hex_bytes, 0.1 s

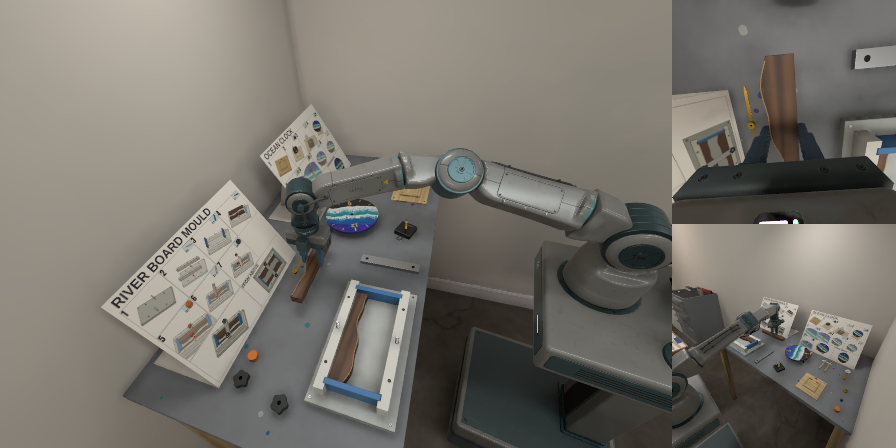R -124 637 574, -1 100 1, 95 1 -32, 38. Base. Camera 704, -6 66 75, 100 9 0

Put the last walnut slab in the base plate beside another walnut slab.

7838A473F800800800BFA800800800
